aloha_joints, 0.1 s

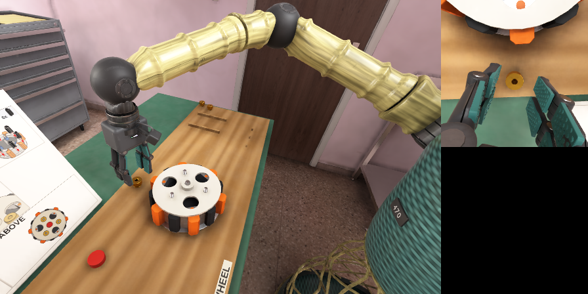R joints 109 16 69 83 111 78 -100, 809 66 69, -1 0 -100, 32 95 0, 46. Torso joints 510. Camera 518 389 463, 18 -78 -60, -95 -30 10
[1.899, 0.282, 1.211, 1.452, 1.930, 1.359, -1.743, 0.41, 0.510]

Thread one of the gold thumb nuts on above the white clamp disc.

[1.881, 0.281, 1.201, 1.459, 1.913, 1.337, -1.735, 0.41, 0.510]
